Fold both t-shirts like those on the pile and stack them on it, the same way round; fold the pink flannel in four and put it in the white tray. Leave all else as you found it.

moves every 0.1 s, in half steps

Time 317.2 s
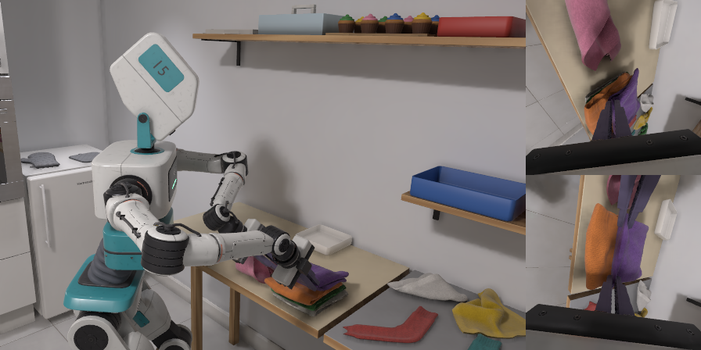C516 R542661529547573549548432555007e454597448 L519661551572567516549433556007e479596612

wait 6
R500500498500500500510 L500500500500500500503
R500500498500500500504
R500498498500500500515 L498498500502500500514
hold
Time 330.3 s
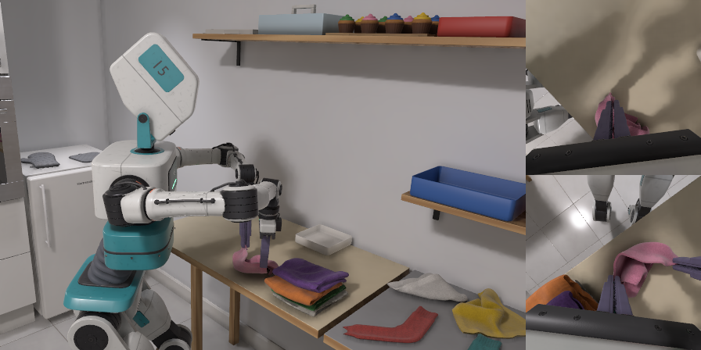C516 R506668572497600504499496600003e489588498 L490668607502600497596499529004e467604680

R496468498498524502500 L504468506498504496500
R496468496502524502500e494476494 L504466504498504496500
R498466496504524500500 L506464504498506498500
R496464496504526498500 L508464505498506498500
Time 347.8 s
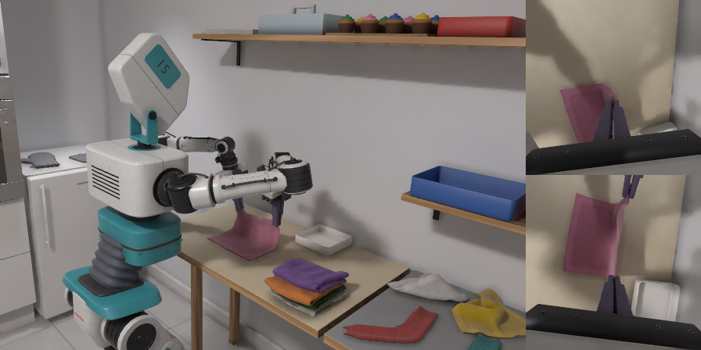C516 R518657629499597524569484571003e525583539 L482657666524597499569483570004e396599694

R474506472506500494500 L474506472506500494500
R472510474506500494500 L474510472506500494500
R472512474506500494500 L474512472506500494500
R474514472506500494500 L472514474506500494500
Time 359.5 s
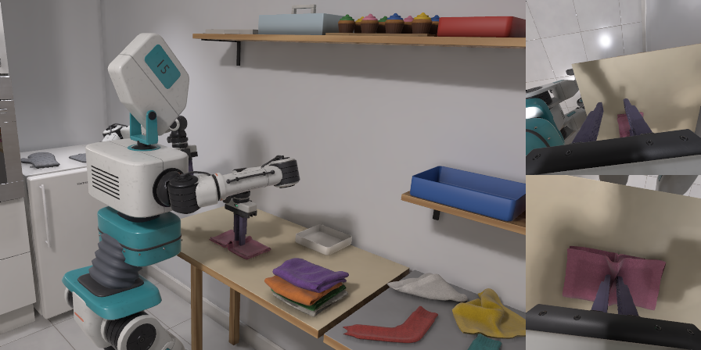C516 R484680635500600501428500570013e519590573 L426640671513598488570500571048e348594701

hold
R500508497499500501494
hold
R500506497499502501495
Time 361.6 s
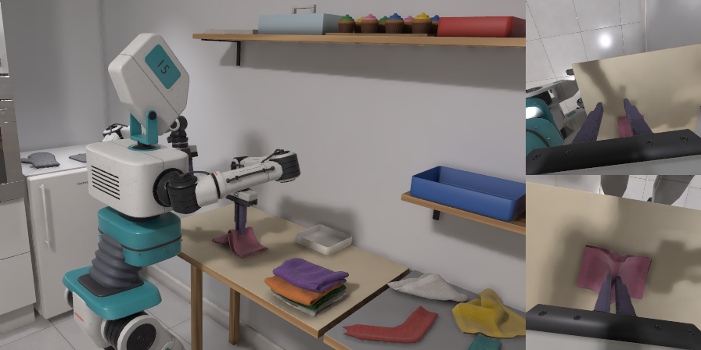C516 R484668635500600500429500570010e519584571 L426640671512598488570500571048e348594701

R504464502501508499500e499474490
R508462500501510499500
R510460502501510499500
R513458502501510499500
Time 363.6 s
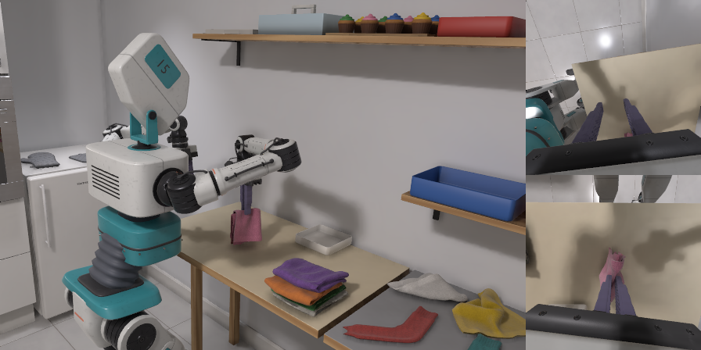C516 R489649636502600502439500579010e518575566 L426640671512598488570500571048e348594701

hold
hold
hold
hold
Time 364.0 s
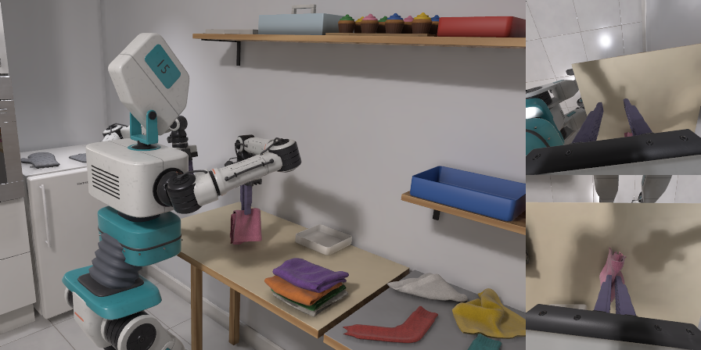C516 R489649636502600502439500579010e518575566 L426640671512598488570500571048e348594701

hold
hold
hold
hold
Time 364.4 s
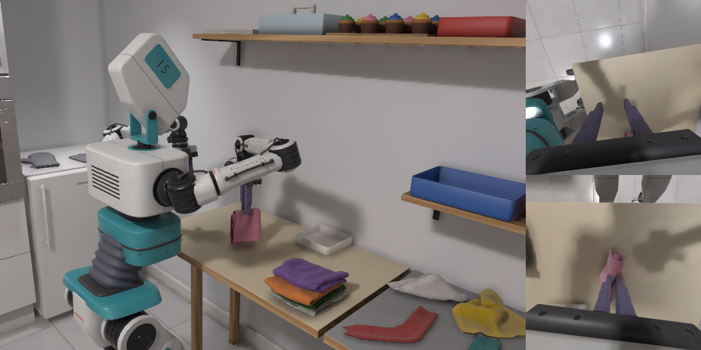C516 R489649636502600502439500579010e518575566 L426640671512598488570500571048e348594701

hold
hold
hold
hold
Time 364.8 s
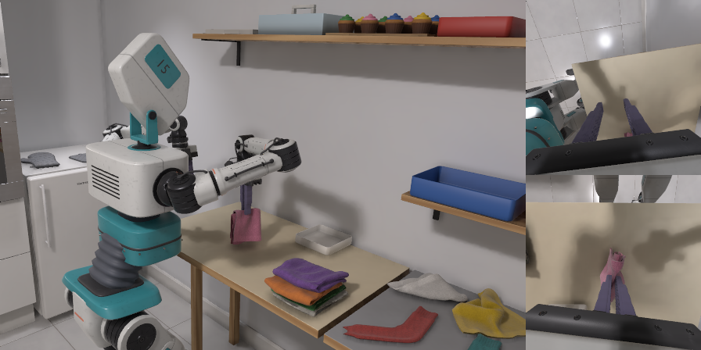C516 R489649636502600502439500579010e518575566 L426640671512598488570500571048e348594701

hold
hold
hold
hold
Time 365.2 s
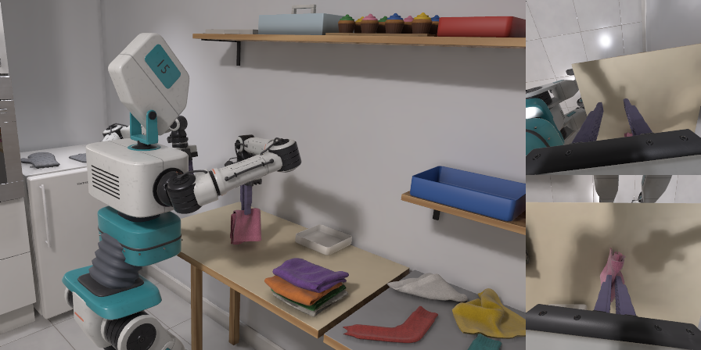C516 R489649636502600502439500579010e518575566 L426640671512598488570500571048e348594701

hold
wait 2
R518492502504510499500
R538486502506518497500
R547484503507522499500
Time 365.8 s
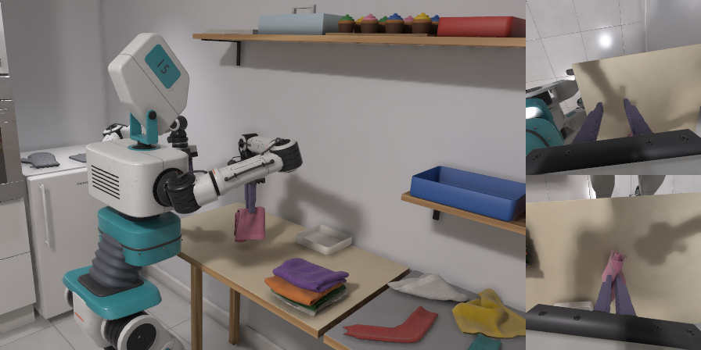C516 R494647636504600505446498584009e519574564 L426640671513598488570500571048e348594701

R545486504509522497500
R544486502507522496500
R544486502507522496500
R545486504507522496500e502492482
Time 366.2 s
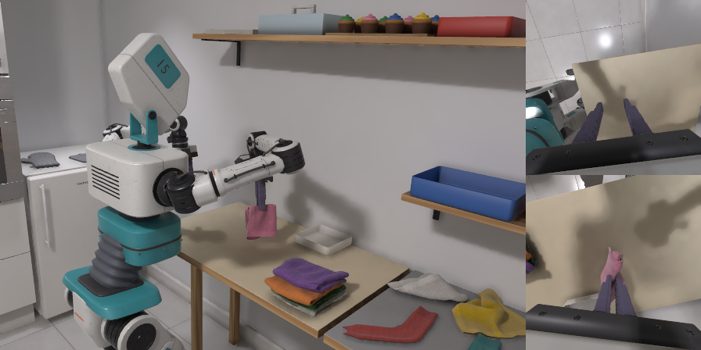C516 R503644637507599509459494591009e520574559 L426640671513598488570500571048e348594701

R542488504507520496500e500490483
R542488504509522497500
R542490504509522497500
R542492504507520496500
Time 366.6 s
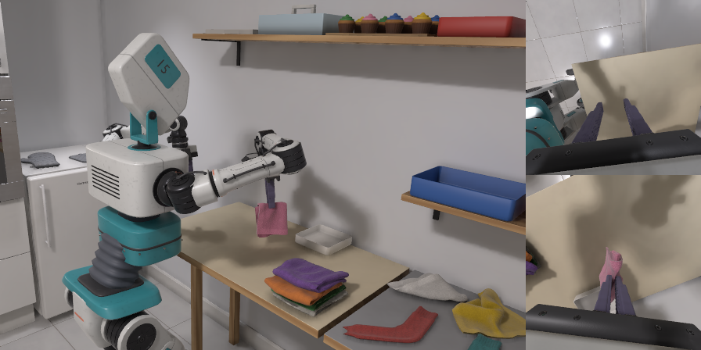C516 R512642638511598514473489596009e521573555 L426640671513598488570500571048e348594701

R542492504506520497500
R542494504507522499500
R542496504509522497500
R541496502507522496500
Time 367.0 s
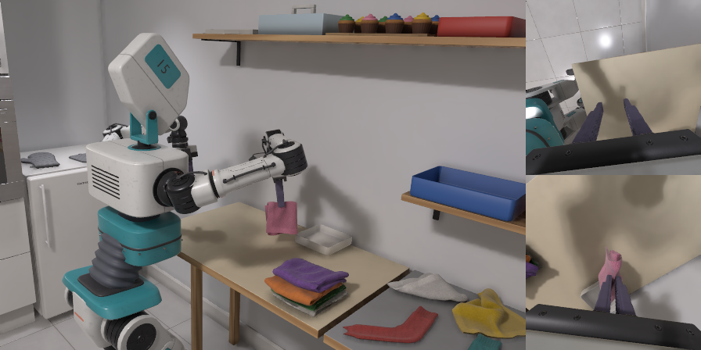C516 R523640638516597517490484598009e521573552 L426640671512598488570500571048e348594701

R541496505507522496500
R541498505511522497500
R540502504514524500500
R541502502514524500500 L500500500
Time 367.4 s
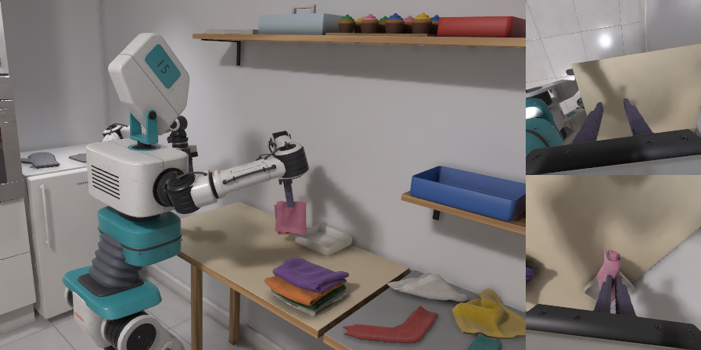C516 R532640639520595522507476597009e522575550 L426640671513598488570500571048e348594701

R541500505514524500500
R541500505514524500500
R540502504514524500500
R540502504514522500500
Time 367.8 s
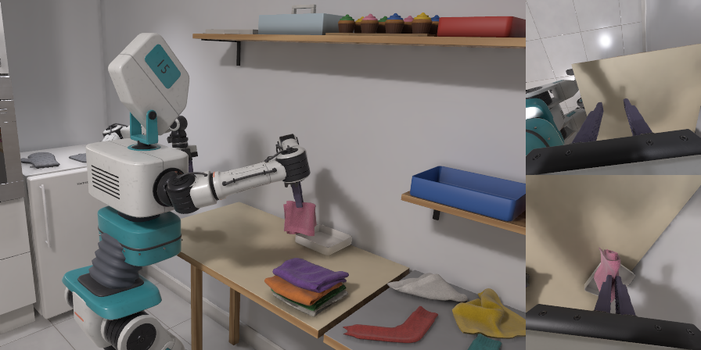C516 R540640640524593527523467592009e523577547 L426640671513598488570500571048e348594701

R540502504514522500500e502502490
R541502505514524500500
R539502507516524502500
R538506505516524502500
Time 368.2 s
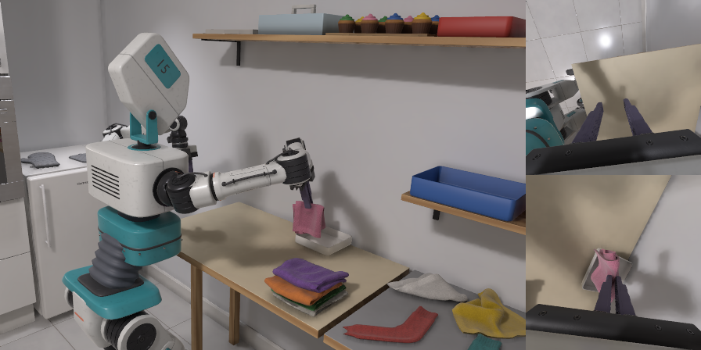C516 R550641641528590533540457581009e524578544 L426640671513598488570500571048e348594701

R540506504514524500500
R540506504514524500500
R538508505514524500500
R538508505514524500500
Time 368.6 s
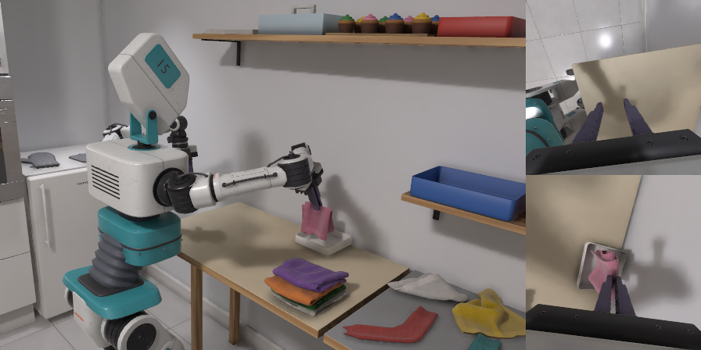C516 R558643642534586537554450567009e524580543 L426640671512598488570500571048e348594701

R535508505513522502500
R520506503508514500500
hold
R500498500
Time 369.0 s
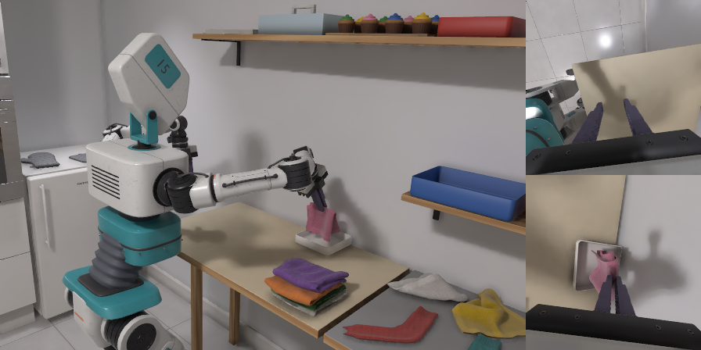C516 R562644643537584538559446560009e525582543 L426640671513598488570500571048e348594701

hold
hold
R500500500
hold
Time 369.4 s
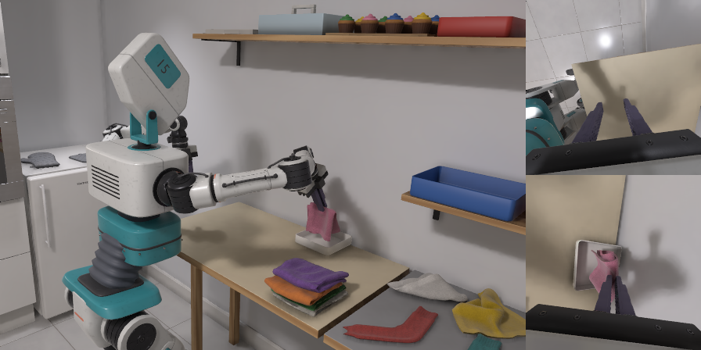C516 R562644643537584538559447560009e525582543 L426640671512598488570500571048e348594701

hold
hold
hold
hold
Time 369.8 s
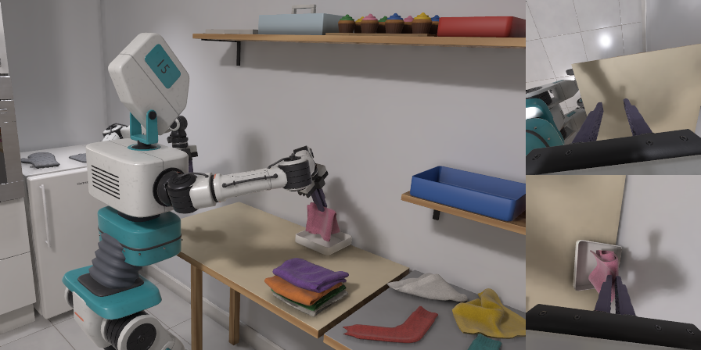C516 R562644643537585538559447560009e525582543 L426640671512598488570500571048e348594701

hold
hold
hold
hold
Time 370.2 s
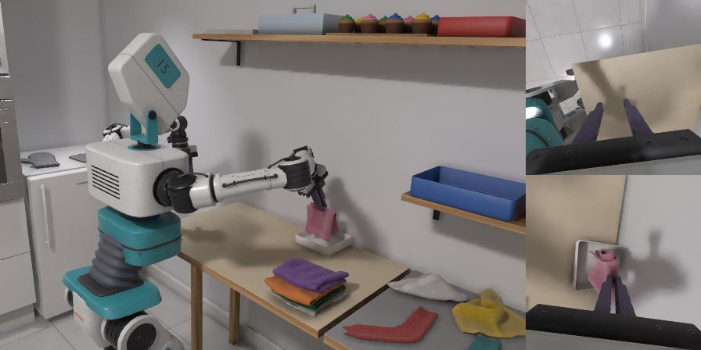C516 R562644643537585538559447560009e525582543 L426640671512598488570500571048e348594701

hold
hold
hold
hold
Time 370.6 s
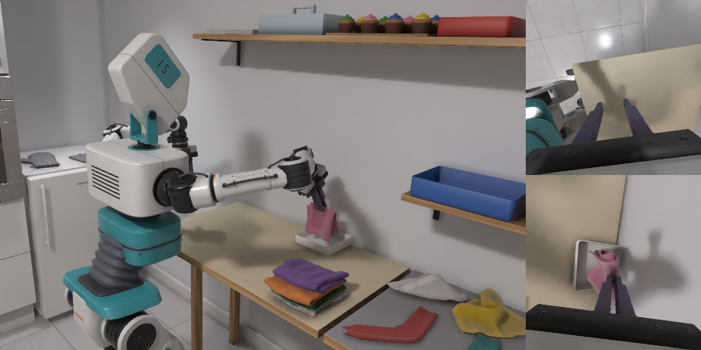C516 R562644643537585538559447560009e525582543 L426640671512598488570500571048e348594701

hold
hold
hold
hold
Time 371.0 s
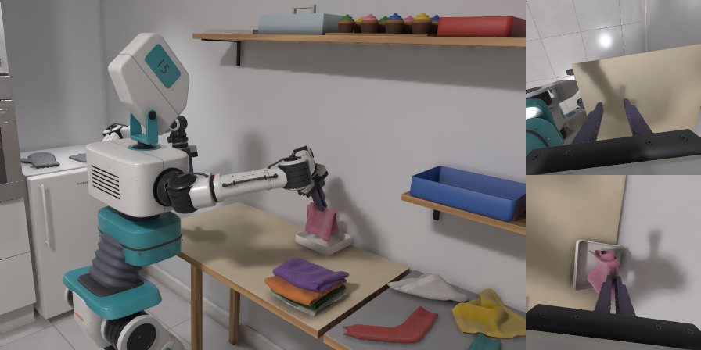C516 R562644643537585538559447560009e525582543 L426640671512598488570500571048e348594701

hold
R488496487494500506500
R475492474488500511500
R470490471487500515500
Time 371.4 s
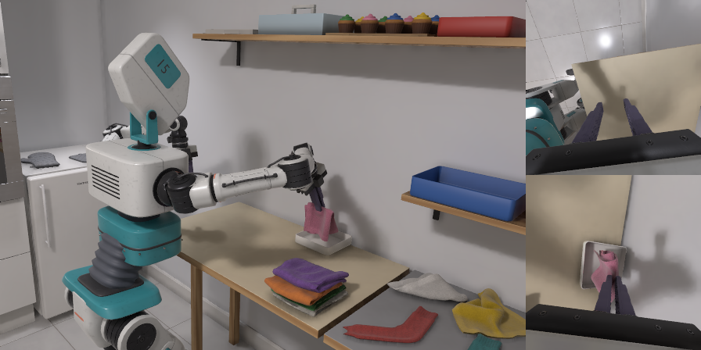C516 R559642639533588534562453563009e524581543 L426640671512598488570500571048e348594701

R470496471487502515500
R472498471486502514500
R472498471487500512500
R474498472487500512500
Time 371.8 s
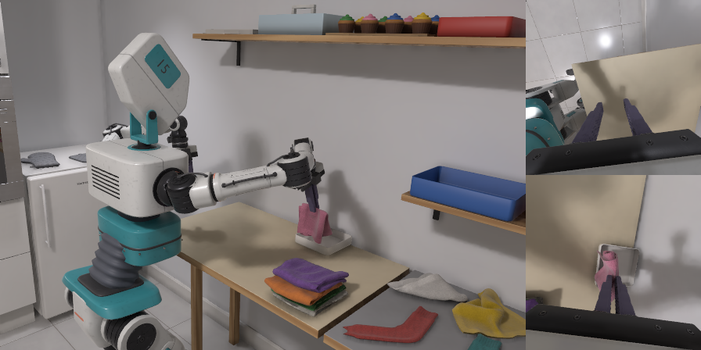C516 R552642633524594525566466567008e524579542 L426640671512598488570500571048e348594701

R475500474486500514500e496486507
R474504475487500512500
R471508472488500511500
R472512471488500511500
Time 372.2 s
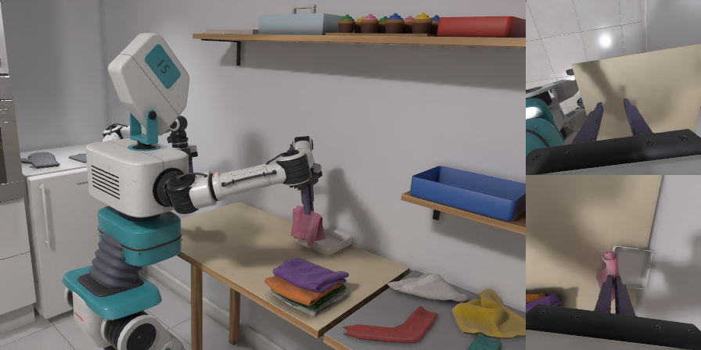C516 R547643628516597517568477569008e524578542 L426640671512598488570500571048e348594701

R472516474488500511500
R478520480488500511500
R486520486488500511500
R497518497491500508500
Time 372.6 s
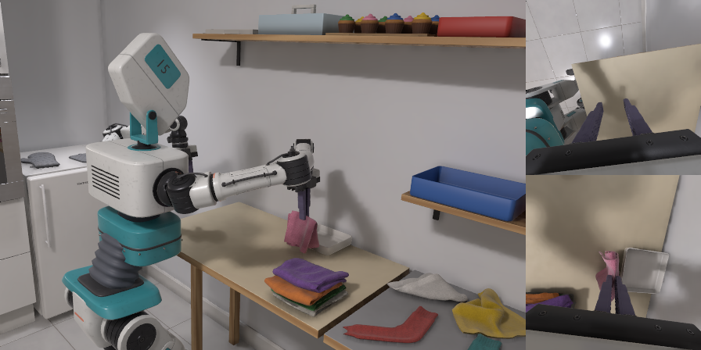C516 R542647623507599508570489571008e524579544 L426640671512599488570500571048e348594701

R503520503496500504500
R508520509497500503500
R512518513
R515518516499500501500
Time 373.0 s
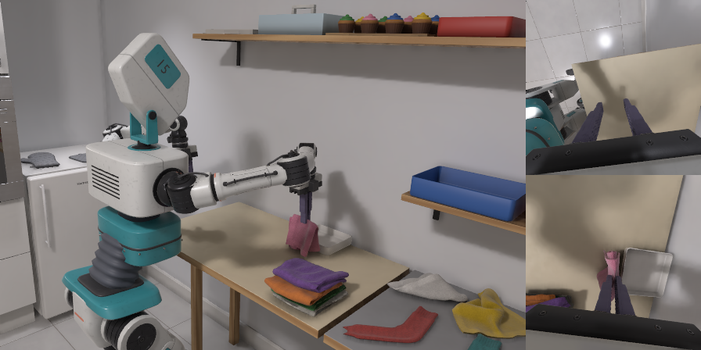C516 R545651625505600506570492571008e524581548 L426640671513599488570500571048e348594701

R515516516
R517512517
R518510519
R519508520501500499500
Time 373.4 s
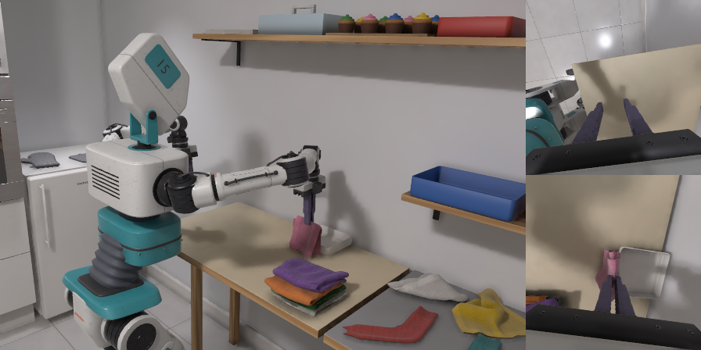C516 R548654630505600506570492571008e524582553 L426640671512599488570500571048e348594701

R521508522
R522508523501500499500
R525508523503500497500
R525508523
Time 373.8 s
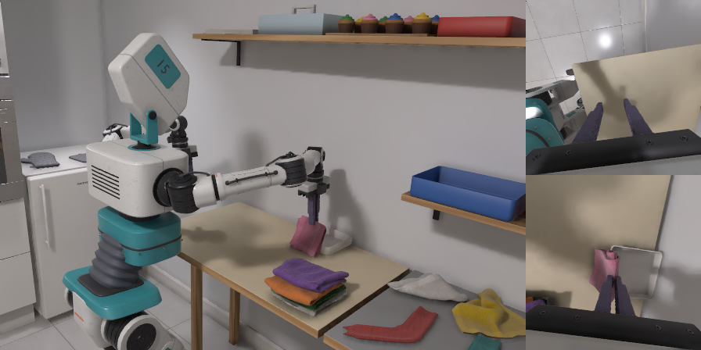C516 R553656634506600507570491571008e523584559 L426640671512599488570500571048e348594701

R522508523500500497500
R522508523502500496500
R521510522506500494500
R522512520506500494500
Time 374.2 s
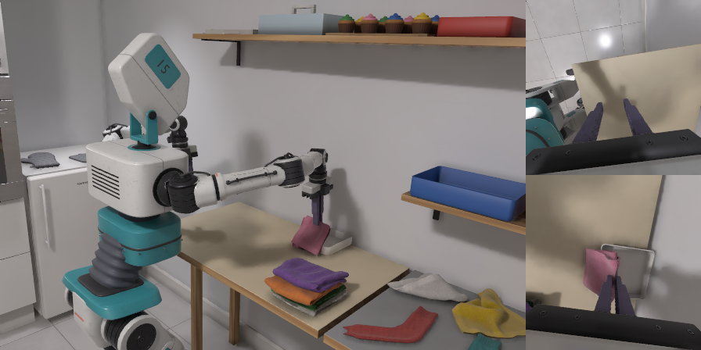C516 R558658639509599509570487570008e522586564 L426640671512599488570500571048e348594701

R521512522506500494500
R521512522506500494500
R519514520506500494500
R518514519506500494500
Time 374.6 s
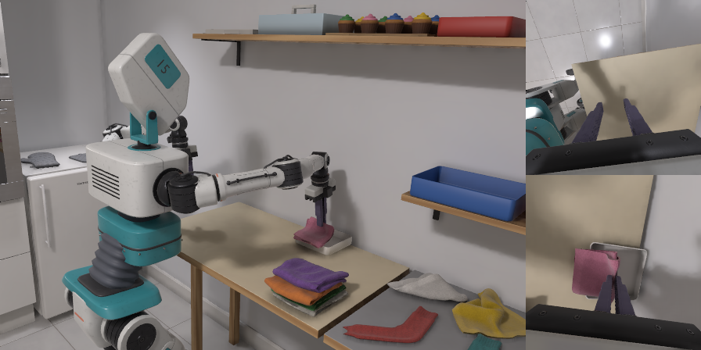C516 R562661643512598513569482570008e521589567 L426640671512599488570500571048e348594701

R518514519506500494500
R518514519506500494500
R518514516506500494500
R515516516507500493500
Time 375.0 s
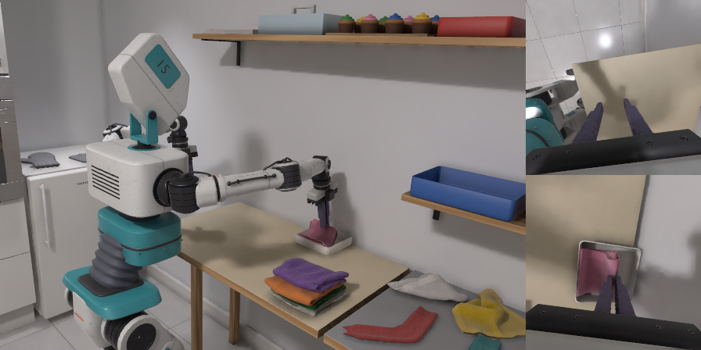C516 R567664648516597517568476569008e521591570 L426640671512599488570500571048e348594701

R515516516507500493500
R515516513506500494500
R512516513506500494500
R508510509
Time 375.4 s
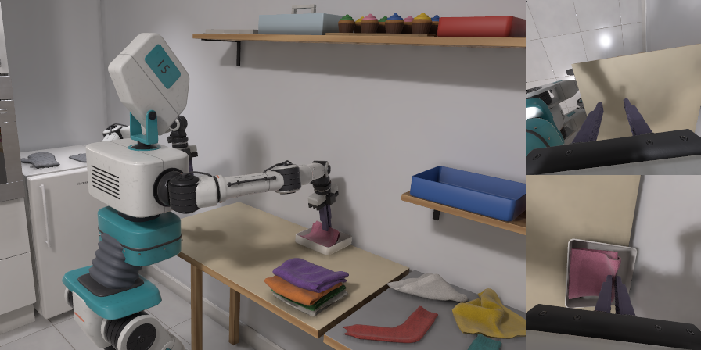C516 R569668651520596521567471568008e521594570 L426640671512599488570500571048e348594701

hold
hold
hold
hold
R503508503501500499500
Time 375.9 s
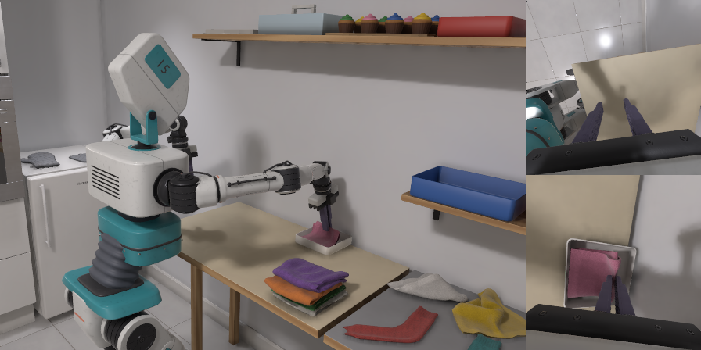C516 R570668651520596521567470568008e520594571 L426640671512598488570500571048e348594701

R506516506503500497500
R507520507504500496500
R508518506
R507518504503500497500
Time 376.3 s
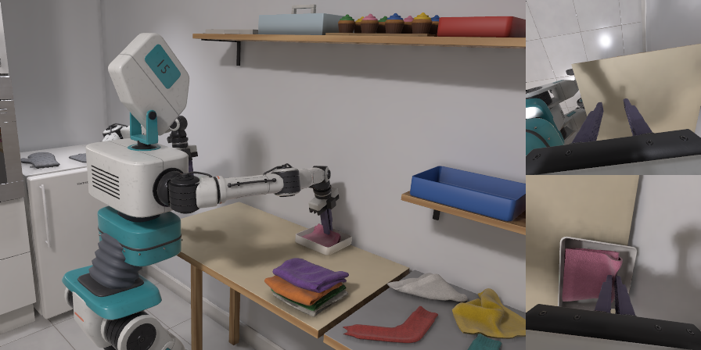C516 R571672652522595523567468567008e520596571 L426640671512599488570500571048e348594701

R506516506504500496500
R504510504
hold
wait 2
R500500500500500500505
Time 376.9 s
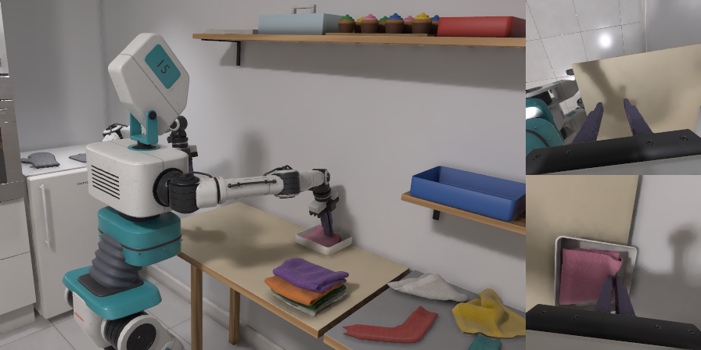C516 R572674653524594525566466567008e521598571 L426640671513598488570500571048e348594701

R501500501501500499510
R501498501
R503498500501500499508
hold
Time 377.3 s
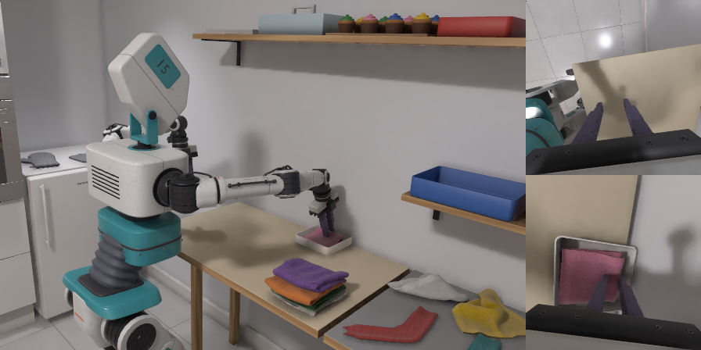C516 R572674653524594525566465567026e521597570 L426640671512598488570500571048e348594701

R501496501
R503496503501500499500
R504494504503500497500
R506494506504500496500
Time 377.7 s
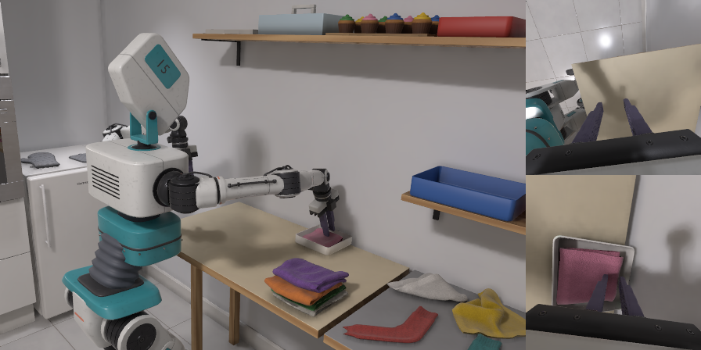C516 R573673654525593527565463566026e521597570 L426640671512598488570500571048e348594701

R506494506504500496500
R506492506503500497500
R503490503503500497503
R500484500e502482493
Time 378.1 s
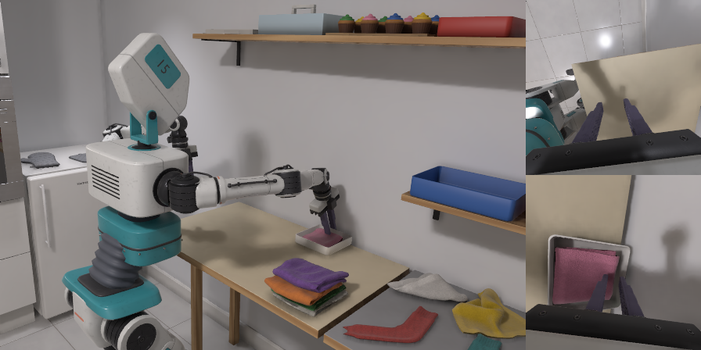C516 R574671655528592529565460565026e521596569 L426640671512598488570500571048e348594701

R496476496500500500505
R490466493500500500500
R488460487500500500503
R488458484
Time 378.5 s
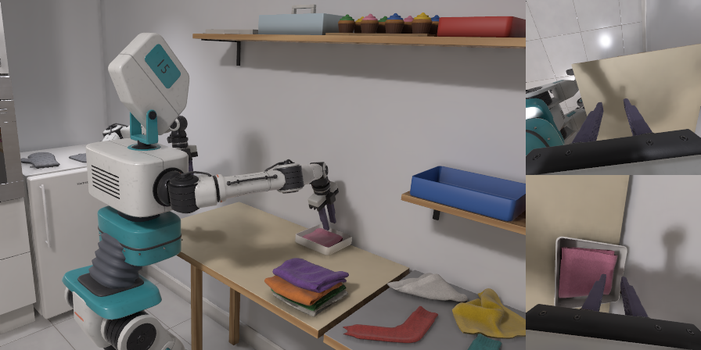C516 R572664653528591529564459565034e522591565 L426640671512598488570500571048e348594701

R485460484500500500503
R483464483497500503500
R485466481496500504503
R482468478496500504500
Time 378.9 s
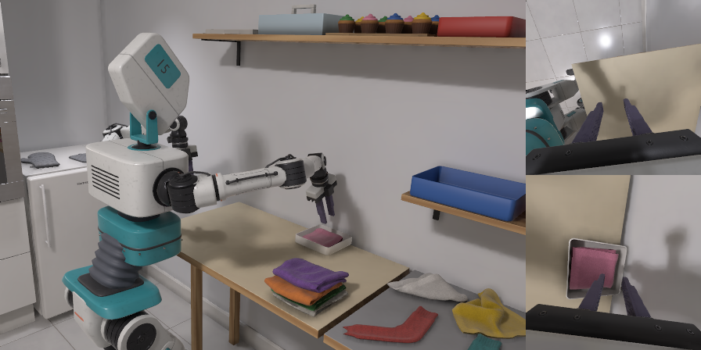C516 R569656649527592528565461565040e523586561 L426640671512598488570500571048e348594701

R479468475496500504504
R478470471496500504500
R477472470496500504503
R475472465496500504500
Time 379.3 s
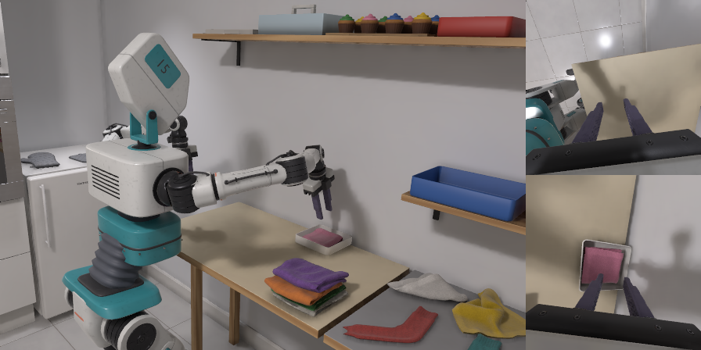C516 R564649643525593525566464566047e523582555 L426640671512598488570500571048e348594701

R474472464496500504503
R473472463496500504500
R473476463496500504500
R482486476
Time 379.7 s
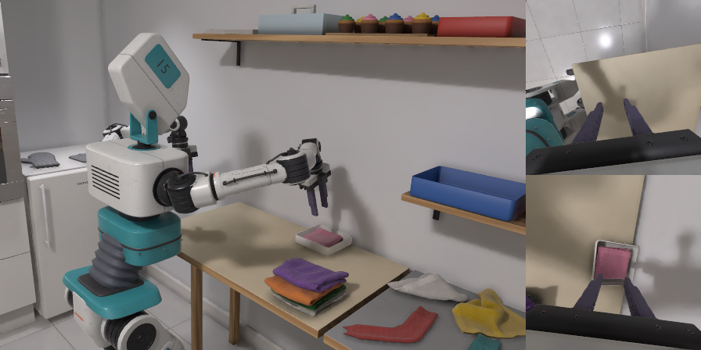C516 R558643635522595523567468567050e524579547 L426640671513598488570500571048e348594701

hold
R500502500499500501500
hold
hold
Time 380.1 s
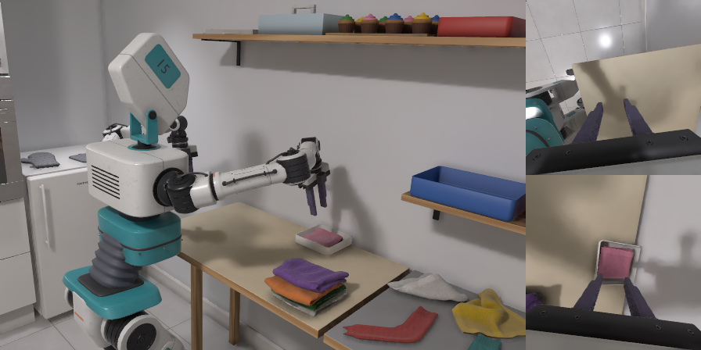C516 R557642634522595522567469568050e524578546 L426640671512598488570500571048e348594701

hold
hold
hold
hold
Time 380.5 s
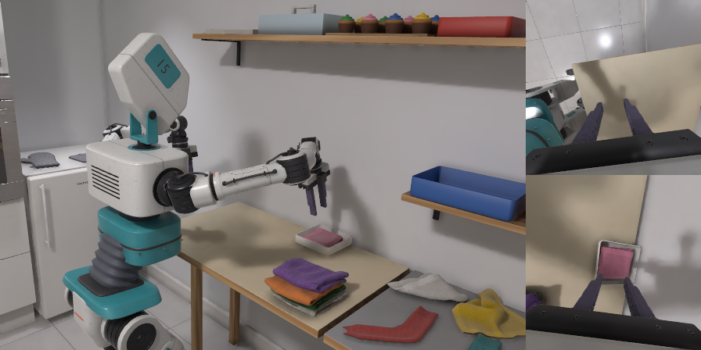C516 R557642634522595522567469568050e524578546 L426640671512599488570500571048e348594701

hold
hold
hold
hold
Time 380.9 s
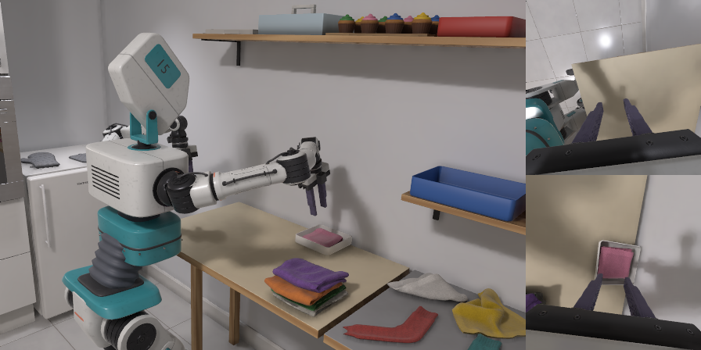C516 R557642634522595522567469568050e524578546 L426640671512599488570500571048e348594701

done
